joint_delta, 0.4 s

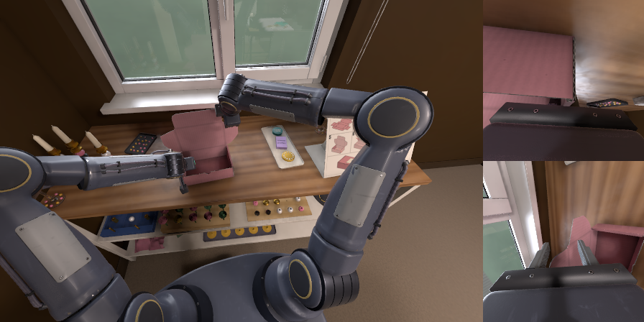R joints 5 29 41 90 -68 55 -34, 592 -98 222, 64 1 -77, -77 0 -64, 56. L joints 9 43 32 109 -104 43 94, 564 107 24, 63 1 -78, -1 100 0, 7. Torso joints 374. Base. Head -14 50. Camera 46 -18 623, 62 -15 -77, -24 -97 0

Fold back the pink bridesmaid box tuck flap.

R424543480470463529552481 L497515491504454506543501 T499 B500500500
